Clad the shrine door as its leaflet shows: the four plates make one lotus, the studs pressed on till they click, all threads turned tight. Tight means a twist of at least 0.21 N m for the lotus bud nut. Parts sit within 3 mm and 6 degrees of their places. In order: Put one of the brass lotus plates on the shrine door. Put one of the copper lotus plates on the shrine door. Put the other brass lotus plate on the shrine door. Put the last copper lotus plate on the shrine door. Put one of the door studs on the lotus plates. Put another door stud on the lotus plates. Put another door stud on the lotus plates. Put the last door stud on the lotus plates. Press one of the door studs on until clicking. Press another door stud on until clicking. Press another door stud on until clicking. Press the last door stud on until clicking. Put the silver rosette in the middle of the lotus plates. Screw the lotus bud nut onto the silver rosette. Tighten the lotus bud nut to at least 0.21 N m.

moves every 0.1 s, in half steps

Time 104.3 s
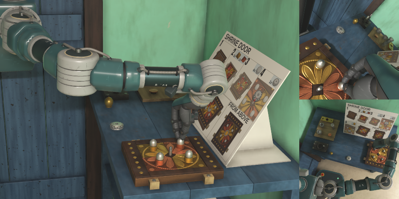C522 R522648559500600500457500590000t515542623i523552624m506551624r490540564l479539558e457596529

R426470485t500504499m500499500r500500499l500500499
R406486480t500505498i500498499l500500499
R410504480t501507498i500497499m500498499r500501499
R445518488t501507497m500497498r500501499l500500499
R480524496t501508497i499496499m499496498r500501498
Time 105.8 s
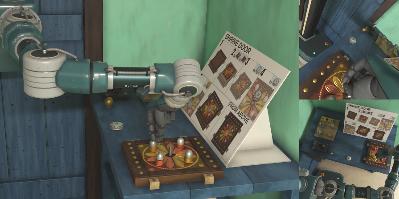C522 R507645543500600500457500590000t516543623i523552625m506550624r490541562l479539556e440594520

R510516448t501507498i499496499l500500499
R503524481t501508497m500497498r500500499
R497528501t501509496i499495498m500496498l500501499
R496528503t500502500i500498500m500499500r500500497l501501498
R498524499t500502499i500498499l500501498
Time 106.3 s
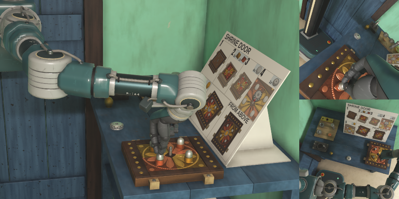C522 R508649536500600500457500590000t516543623i523552625m506549623r490541561l479540555e442595521

R501518498t500503499r499500500l501500500
R498496499r500500502
R504478500i499497499l500499502
R534468509r500500502
R567470523t500504499m500499499l500500501e573494538
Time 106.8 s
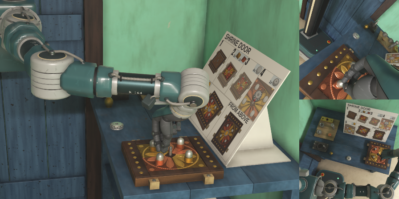C522 R511646536500600500457500590000t516543623i524552625m506550624r490541561l478540555e445595522

R587488529t500505498i499497499m500498499e595494556
R582502525t500506498e592500564
R550516514t500507498i499496499m500497499r500500499e559508546
R515524506t500508497i499495498m500497498e530508521
R497528501t501509497m500496498l500500499
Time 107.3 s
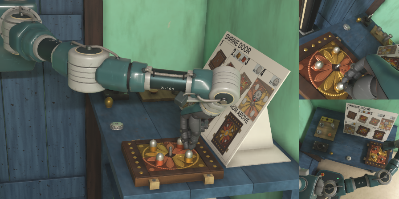C522 R527648541499600500457500590000t516544623i524552625m506550624r490541561l479540556e462595533

R496528503t500502500i499498500m500499500r500500497l501501498
R497522501t500503499i499498499m500499500r500501498l500501498
R497516501r500500499l501500500
R497492501r500500502l500499501
R497466501l500499502
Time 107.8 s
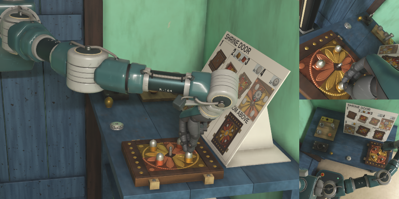C522 R527649541500600500457500590000t516543623i523553625m506550624r490541560l479540555e462596533

R496464503r500500502
R495478504t500505498i499496499
Rt500506498m500498499
Rt500507498i499495499m500497499
R494494506i499496498
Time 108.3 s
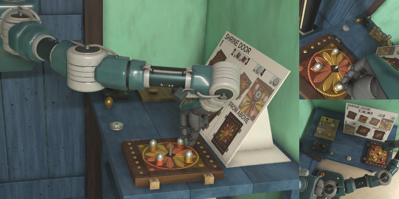C522 R527645541500600500457500590000t516543623i523552625m506550624r490541562l478540556e462594533

R477476526t500498500i500503500m500505500r500500501l501500501
R456460551t499483501i501516501m501516501r500500502l500500502
R433466577t500476502i501526501m500528502
R420482595t499473501i500519500m500522501r500500502l500500502
R413496605i500514499m499516500r500500502
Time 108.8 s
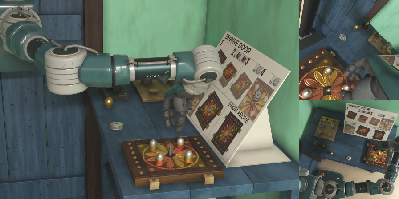C522 R515639555500600499457501590036t515523625i524574626m507574626r490541564l478540558e450593524

R412498607
R411500608i500504500r500499501
R412500607r500499501l500499501
R412500607
R412502607
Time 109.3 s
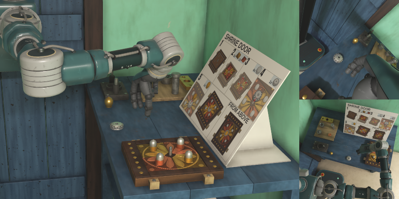C522 R493639581500600499457501590051t515514624i524580626m506580626r490540566l478539560e439593519

R416514602
R424530593
R440546572
R459552550
R477536526
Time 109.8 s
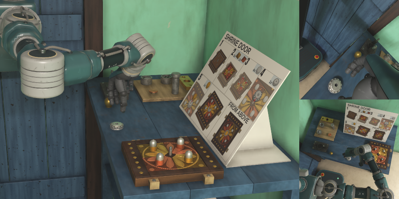C522 R476647602500600499457501590051t515514624i524580626m506580626r490540566l478539560e439594519

R490514510
hold
hold
hold
R499500502
R499502502
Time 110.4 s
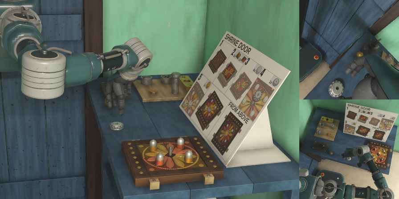C522 R475649603500600500457500590051t515514624i524580626m506580626r490540566l478539560e439594519

hold
hold
hold
R499520502
R499542502
R499552502
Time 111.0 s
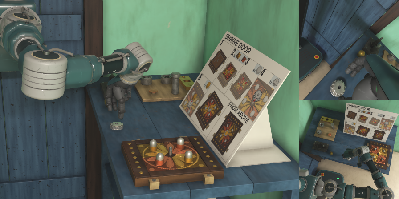C522 R475653603500600500457500590051t515514624i524580626m506580626r490540566l478539560e440595519

R499550502
R499542502
R497532501
R497516501
hold
